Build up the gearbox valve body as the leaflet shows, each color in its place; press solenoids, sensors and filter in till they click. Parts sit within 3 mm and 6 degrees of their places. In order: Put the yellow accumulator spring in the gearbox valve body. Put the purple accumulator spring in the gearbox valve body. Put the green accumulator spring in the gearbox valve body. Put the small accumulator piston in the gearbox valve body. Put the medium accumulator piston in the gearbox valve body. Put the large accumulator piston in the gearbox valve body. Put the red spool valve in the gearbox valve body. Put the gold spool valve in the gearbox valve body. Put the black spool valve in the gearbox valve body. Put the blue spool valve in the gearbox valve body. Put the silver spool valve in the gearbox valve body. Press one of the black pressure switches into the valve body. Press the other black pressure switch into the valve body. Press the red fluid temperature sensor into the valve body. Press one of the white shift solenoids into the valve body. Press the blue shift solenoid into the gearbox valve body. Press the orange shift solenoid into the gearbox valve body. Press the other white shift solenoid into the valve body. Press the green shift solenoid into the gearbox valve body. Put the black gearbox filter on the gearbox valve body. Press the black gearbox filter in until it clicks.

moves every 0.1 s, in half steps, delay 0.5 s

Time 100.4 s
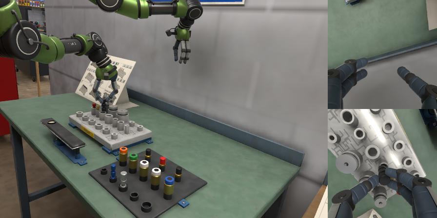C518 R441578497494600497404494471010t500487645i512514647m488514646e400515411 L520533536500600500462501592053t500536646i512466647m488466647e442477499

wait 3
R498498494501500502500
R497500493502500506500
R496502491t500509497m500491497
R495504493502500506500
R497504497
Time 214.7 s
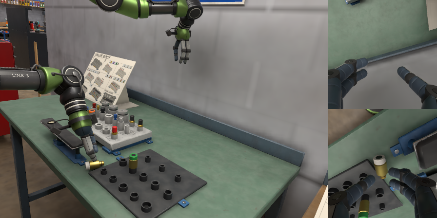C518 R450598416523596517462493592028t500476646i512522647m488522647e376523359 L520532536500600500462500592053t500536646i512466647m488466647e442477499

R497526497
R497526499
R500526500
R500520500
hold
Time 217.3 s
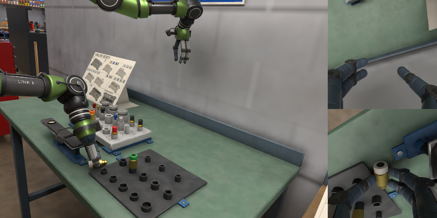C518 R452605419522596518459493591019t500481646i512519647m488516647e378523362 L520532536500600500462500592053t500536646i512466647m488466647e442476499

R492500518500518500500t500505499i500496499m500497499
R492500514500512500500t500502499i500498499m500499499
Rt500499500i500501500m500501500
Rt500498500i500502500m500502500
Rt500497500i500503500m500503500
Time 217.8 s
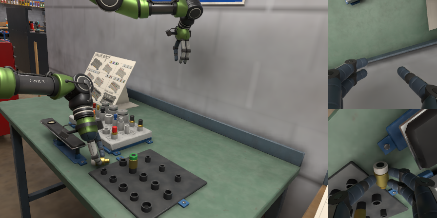C518 R453605423525596513476493597019t500481646i512518647m488516647e383524367 L520532536500600500462500592053t500536646i512466647m488466647e442477499

Rt500496500i500505500m500505500
Rt500491500i500508500m500511500
Rm500509500
Rt500496500
hold
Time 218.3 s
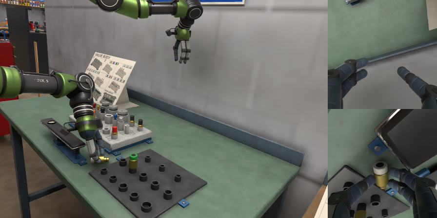C518 R452605425526596511483493598022t500479646i512520647m488517647e385524369 L520532536500600500462500592053t500536646i512466647m488466647e442477499

hold
hold
R497504497497500499500
R495508498493500498500
R495510498489500500500
R495512498489500500500
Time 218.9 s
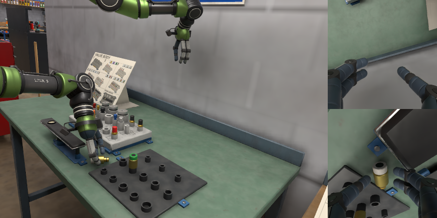C518 R452605425526596512483493598039t500471646i512528647m488527647e385524369 L520532536500600500462500592053t500536646i512466647m488466647e442477499

hold
hold
hold
Rt500505500i500495500m500495500
Rt500506500i500494500
Rt500506500m500495500
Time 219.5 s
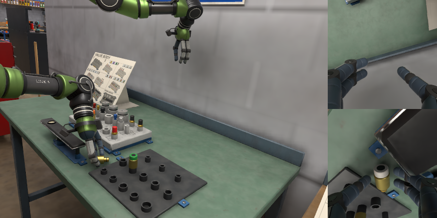C518 R451607425527596507482498598039t500471646i512528647m488527647e386524371 L520532536500600500462500592053t500536646i512466647m488466647e442477499

Rt500506500i500494500m500495500
Rt500506500i500494500m500495500
Rt500506500i500494500m500495500
Rt500501500i500498500m500499500
Rt500507497i500495498m500495498
Rt500514494i500490496m500490496
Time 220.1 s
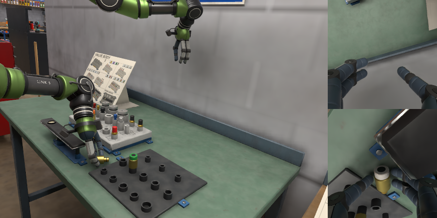C518 R451607425527596506483499598030t500476646i512523647m488523647e387524372 L520532536500600500462500592053t500536646i512466647m488466647e442477499

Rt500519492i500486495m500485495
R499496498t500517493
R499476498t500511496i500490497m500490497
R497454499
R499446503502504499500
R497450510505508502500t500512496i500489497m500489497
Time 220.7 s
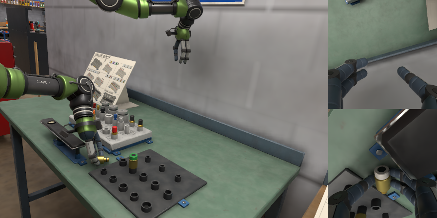C518 R451607425527596506483499598022t500480645i512520647m488520647e387524372 L520532536500600500462500592053t500536646i512466647m488466647e442477499

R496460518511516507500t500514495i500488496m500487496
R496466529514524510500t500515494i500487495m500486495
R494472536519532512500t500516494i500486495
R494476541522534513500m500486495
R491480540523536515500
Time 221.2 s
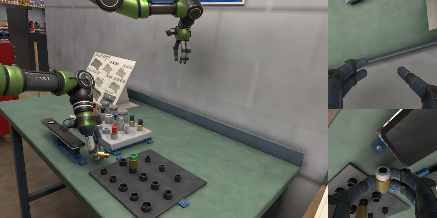C518 R451602425527596506483499599021t500481645i512520647m488520647e386524370 L520532536500600500462500592053t500536646i512466647m488466647e442477499

R489482538523536515500
R490482536523536515500
R489484534525536516500
R489484534525534516500
R489486534526534518500
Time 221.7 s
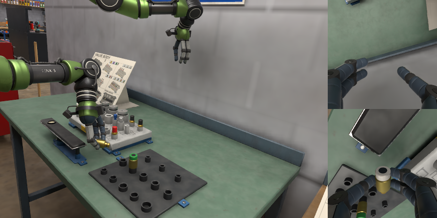C518 R451595431522597512502487599021t500481645i512519646m488520647e388524373 L520533536500600500462500592053t500536646i512466647m488466647e442477499

R491484533524534519500
R490486531524532519500
R490486529526532518500
R489488528527530520500
R489488528527530520500
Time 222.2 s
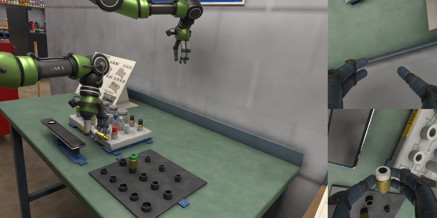C518 R448591440516596524530472591021t500481645i512519646m488520647e390524375 L520532536500600500462500592053t500536646i512466647m488466647e442477499

R489488528527530522500
R491488527529528521500
R490488525530528523500
R492488524530526523500
R490490525528524524500
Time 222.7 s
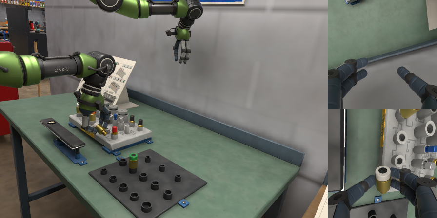C518 R446589447510592539555462574021t500481645i512519646m488520647e391524376 L520532536500600500462500592053t500536646i512466647m488466647e442477499

R492490524531524525500
R491490522531522525500
R491492522531522527500
R491492522531520527500
R493492522531518527500
